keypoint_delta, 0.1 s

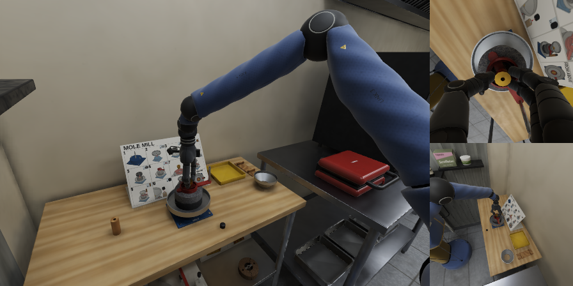R -91 497 739, 1 100 0, 4 -1 100, 25, tips 0 -24 177, 15 24 178, -15 24 179. Base. Camera 666, 2 39 92, 100 -5 0

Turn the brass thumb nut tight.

R499500501492501517509501481t500509497i500493497m500491497
